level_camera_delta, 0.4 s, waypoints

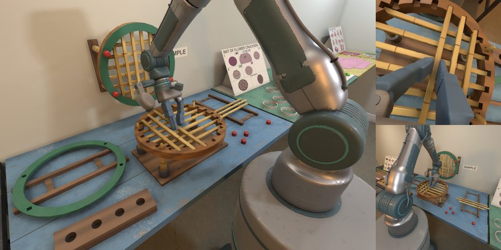R -44 388 597, 30 86 -41, -77 -3 -63, 12. Base. Camera 516, 0 54 84, 100 0 0

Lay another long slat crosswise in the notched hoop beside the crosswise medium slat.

R500500500499500501515 B500500500
